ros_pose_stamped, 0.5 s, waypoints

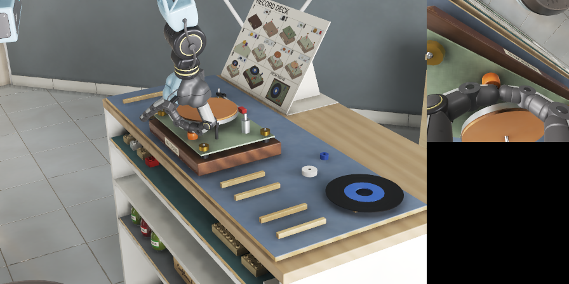R 560 -98 89, 4 25 -97, -70 70 15, 0, tips 0 -10 154, 30 125 157, 0 10 159, -30 125 157. Base. Camera 291 -1661 795, 19 89 -42, 97 -22 -4
pose: {position: {x: 0.5605, y: -0.0984, z: 0.0887}, orientation: {x: -0.375, y: 0.919, z: 0.107, w: 0.067}}
gripper: {position: 0.0000}
thumb: {thumb_x: 0.0000, thumb_y: -0.0103, thumb_z: 0.1541}
index: {index_x: 0.0303, index_y: 0.1246, index_z: 0.1567}
middle: {middle_x: 0.0000, middle_y: 0.0102, middle_z: 0.1592}
ring: {ring_x: -0.0303, ring_y: 0.1245, ring_z: 0.1571}
base: {forward: 0.0000, left: 0.0000, turn_left: 0.000}

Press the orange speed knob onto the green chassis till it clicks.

pose: {position: {x: 0.5593, y: -0.0972, z: 0.0983}, orientation: {x: -0.372, y: 0.919, z: 0.112, w: 0.066}}
gripper: {position: 0.0169}
thumb: {thumb_x: 0.0000, thumb_y: -0.0227, thumb_z: 0.1598}
index: {index_x: 0.0303, index_y: 0.1239, index_z: 0.1574}
middle: {middle_x: 0.0000, middle_y: 0.0175, middle_z: 0.1608}
ring: {ring_x: -0.0303, ring_y: 0.1247, ring_z: 0.1575}
